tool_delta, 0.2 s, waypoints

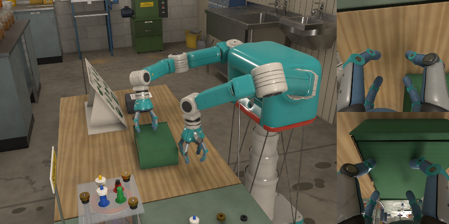R -120 677 1284, 8 94 -34, 81 -26 -52, 82, tips 0 -48 123, 47 0 122, 0 47 124, -48 0 123. L 69 699 1083, 0 100 -5, -57 -4 -82, 63, tips 0 38 123, 38 0 123, 0 -38 123, -38 0 123. Base. Camera 777, -1 43 90, 100 3 0

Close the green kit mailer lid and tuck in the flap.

R499499500500499500501t500500501i502500502m500500500r501500500 L497501500500500500499t500499500i500500500m500500500r500500500 B500500500
